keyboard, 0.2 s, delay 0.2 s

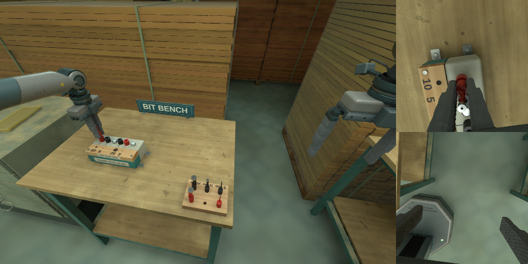R 377 323 297, 0 100 0, 98 0 -18, 128. L -455 491 579, 0 100 0, 18 0 98, 17. Base. Camera 603, 0 64 77, 100 0 0

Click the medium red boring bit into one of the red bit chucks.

L> r1 x17
